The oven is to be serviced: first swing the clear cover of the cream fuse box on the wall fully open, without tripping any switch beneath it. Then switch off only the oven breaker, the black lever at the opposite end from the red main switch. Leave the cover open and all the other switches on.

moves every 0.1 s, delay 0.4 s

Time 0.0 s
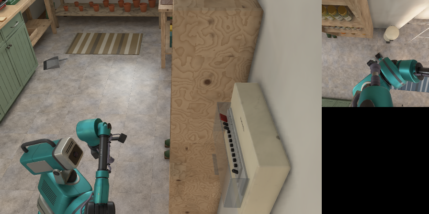C540 R448715426530595505526497404040e449705364

hold
R505499498501501499500
R512497494503502496500
R527493486506504492500
R543488478510506487500
R551486473512507484500e504520474
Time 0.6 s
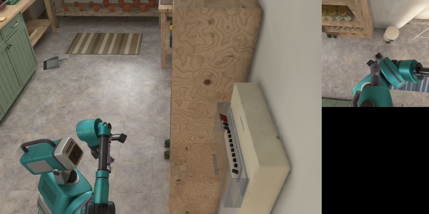C540 R450715426531595506525497403040e450706363

R553485472513509483500e500520474
R553484473513510481500e496519475
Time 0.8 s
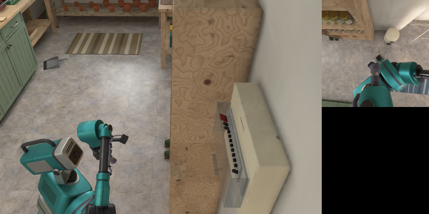C540 R455714424536593508523500403040e451708361

R553484474514509480500e500520478
R551484475514509480500
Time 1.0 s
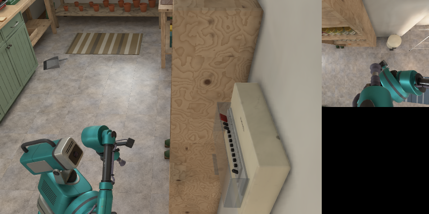C540 R466711418547587515518507402040e452712355

R550485477514510480500
R546485479515510480500
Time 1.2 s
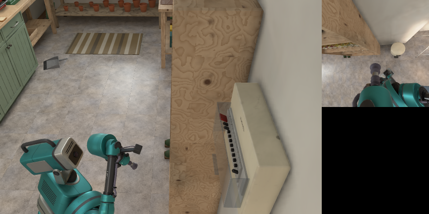C540 R481706411562576521511518402040e452717349

R543485481515510480500
R540485483515510480500
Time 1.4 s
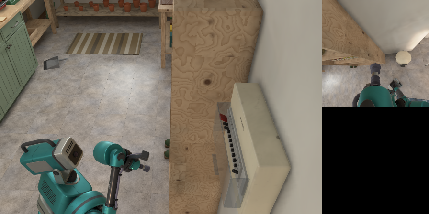C540 R490704407571567524509525404040e453721345

R537486485515510480500
R534486487515510479500
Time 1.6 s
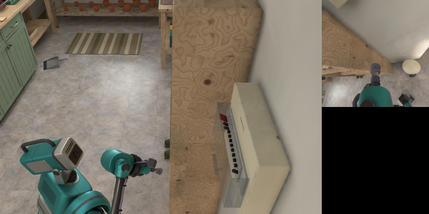C540 R500700402581553525506535406040e456726342

R531487489514510480500
R527487491514510480500
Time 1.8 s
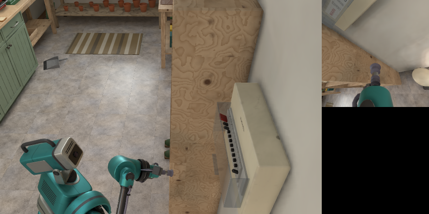C540 R509697399590538524505545411040e458731341

R525487493515510480500
R521488495514509482500
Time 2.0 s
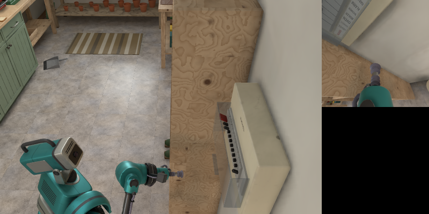C540 R519693395597517519506556418040e461735340

R517491497512508484500e510507504
R511493498509506487500
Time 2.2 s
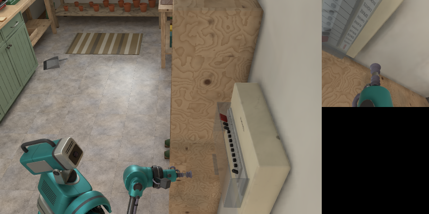C540 R523691394599505514508562422040e463738339

R506495499506504491500
R503497500
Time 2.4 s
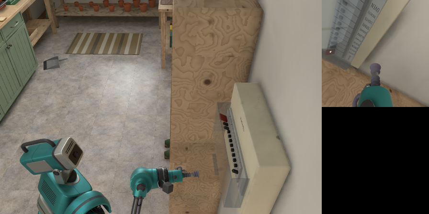C540 R529688393599487505513571430040e465739340

R501500500501501499500
hold
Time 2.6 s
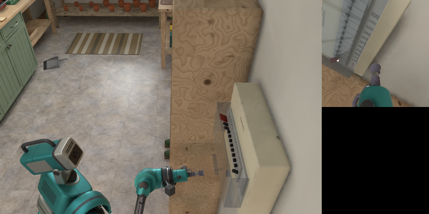C540 R531687392598480501516573434040e467741341

R500500500
hold
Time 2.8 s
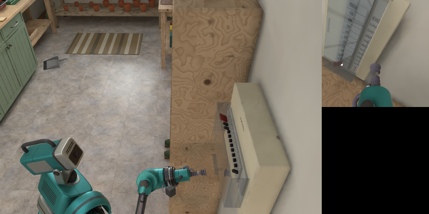C540 R532686392597476499518574435040e467741341

R505498500
R513494499500501500500
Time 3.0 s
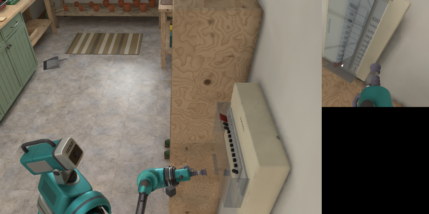C540 R532686392597476499518574436040e467741341

R520490498
R524489498
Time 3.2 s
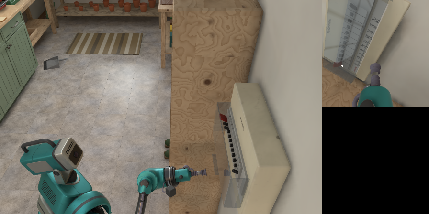C540 R532686392597476499517574436040e467741341

R520489498
R513489499
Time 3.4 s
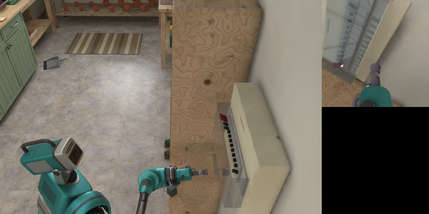C540 R535685392597476498517574435040e467739342

R501489500500500499500
R490490501500500498500
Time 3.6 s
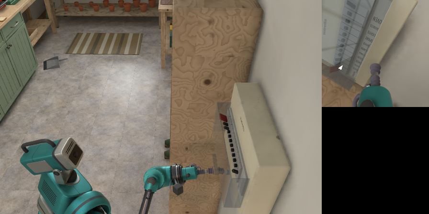C540 R540682392597476498517575435040e467735344

R482488500500500496500
R476485501499500495500
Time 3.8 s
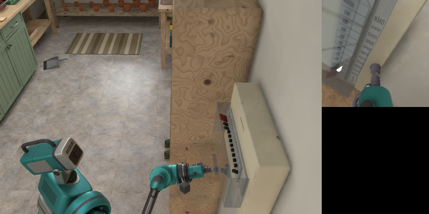C540 R543680392597476498517575435040e467733346

R472479501499500494500
R469473501500500494500
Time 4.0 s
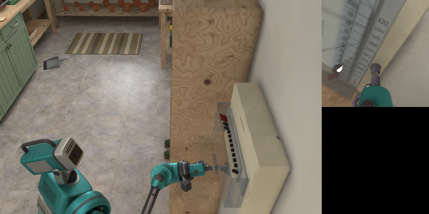C540 R541678392597475498518574435040e466732346

R471466501500500493500
R476461501500500492500
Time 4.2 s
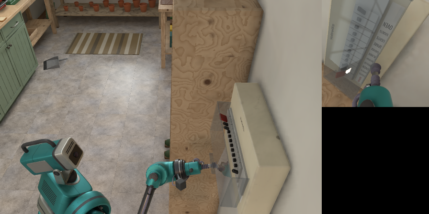C540 R536675392596471498521573435040e465731345

R481458501500500492500
R487456501499500492500
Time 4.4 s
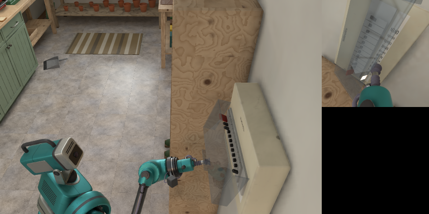C540 R528667392594465498525572435040e462729345

R494458501499500492500
R500461500500500493500
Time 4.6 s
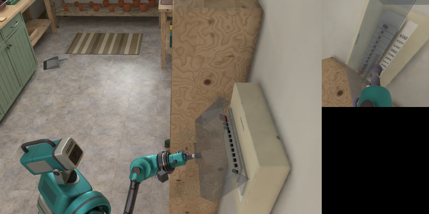C540 R524660392592461498528571435040e459725346

R504466500500500494500
R506473500500500494500
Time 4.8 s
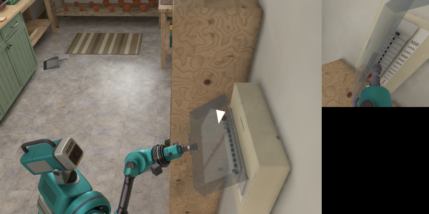C540 R521650392590456498532569435040e457720349

R507480499500500495500
R507484499500500496500
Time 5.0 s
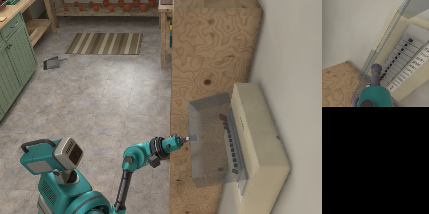C540 R521642392587451498536567435040e456716353

R505489499500500497500
R503493500
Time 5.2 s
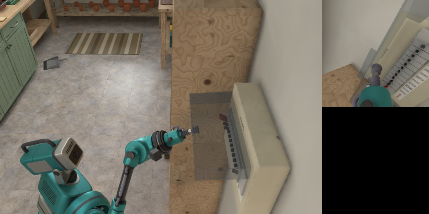C540 R522635392585448498538565435040e456713357

R502496500
hold
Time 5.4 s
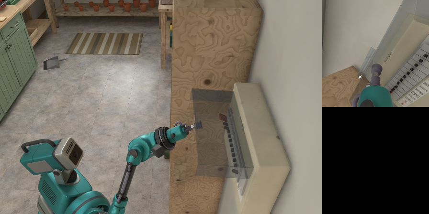C540 R524631392583445498541564435040e456711360

hold
hold
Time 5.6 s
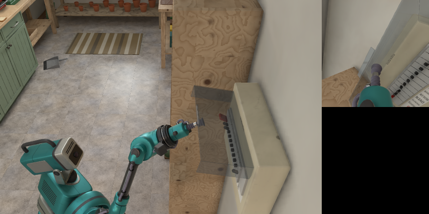C540 R525630392583444498541564435040e457710361

R503506495500500501500
R507512489500500502500
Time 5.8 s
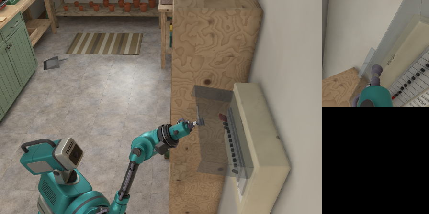C540 R525630392583444498541564435040e457710361

R515518480500500504500
R520522473500500505500
R522521469500500505500
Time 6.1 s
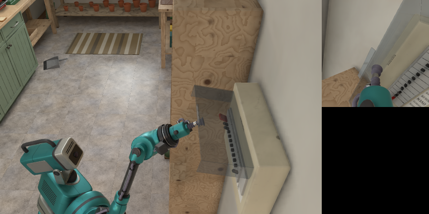C540 R525631391583444498541564435040e457711360

R524519468500500505500
R524517469500500506500
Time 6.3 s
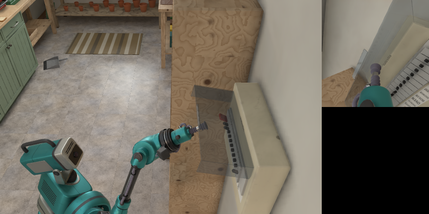C540 R528635387585447498539565435040e458714357

R523517472500500506500
R517515481501500505500
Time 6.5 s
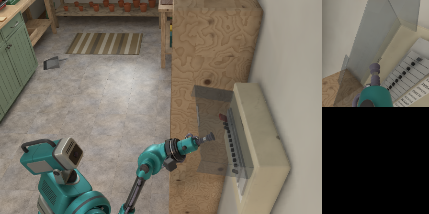C540 R533639381587450498537566435040e460718354

R510512491501500504500
R504510497
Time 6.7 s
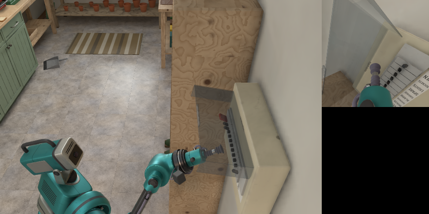C540 R539643374589454498534568435040e463721353

R501511499
R501513500
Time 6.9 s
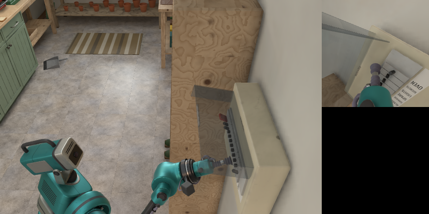C540 R543647369591458498531569435040e464723352

R500512500
R501508500
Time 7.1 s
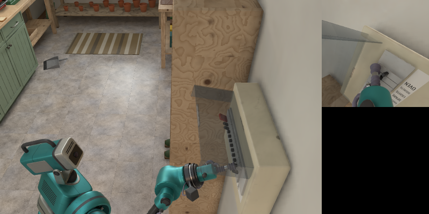C540 R544649368591459498530570435040e465724351

hold
hold
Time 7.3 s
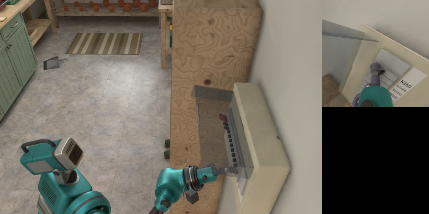C540 R544652368591459498530570435040e465726349

hold
R493500501
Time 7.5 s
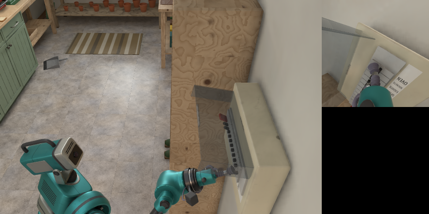C540 R544654368591459498530570435040e465728348

R484501501
R470503502
